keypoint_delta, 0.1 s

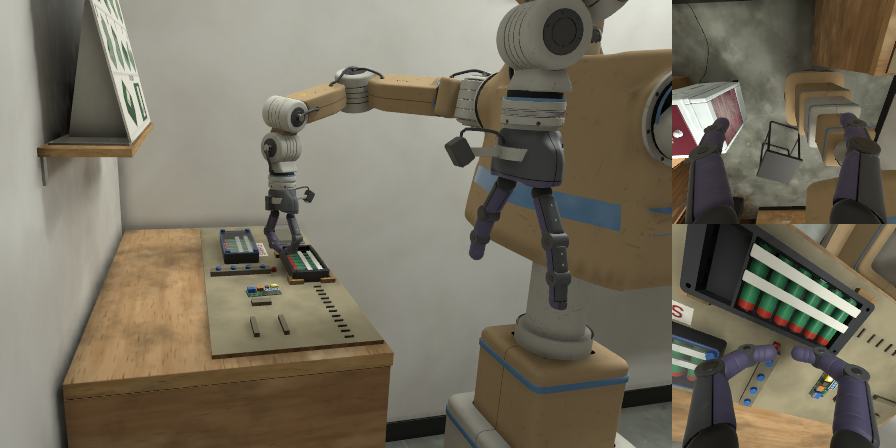R -103 365 1136, 4 100 -7, 64 -8 -76, 15, tips 0 -16 130, 0 15 131. L 195 180 539, 0 100 0, -27 0 96, 126, tips 0 75 146, 0 -74 147. Base. Camera 413, 1 25 97, 100 -4 0

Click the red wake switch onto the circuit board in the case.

R489503498504500505493499488t500500500i500500500 L500500500 B500500500
